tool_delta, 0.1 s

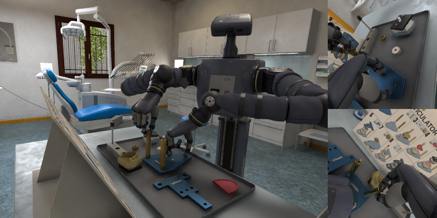R -49 218 655, 0 100 0, -57 0 -82, 5, tips 14 31 125, 16 58 125, 6 44 69, -10 42 62, -22 41 56. L 60 298 677, 0 100 0, 99 0 -17, 40, tips 15 -19 124, 24 -74 126, 7 -74 125, -9 -40 66, -22 -39 59. Camera 330, 1 20 98, 100 -3 0

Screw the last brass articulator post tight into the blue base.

R501501501500500500505t502496500i499505500m500500499l500500500 L500502512500500500499t502498500i500499501m500499500r500500500l500500500
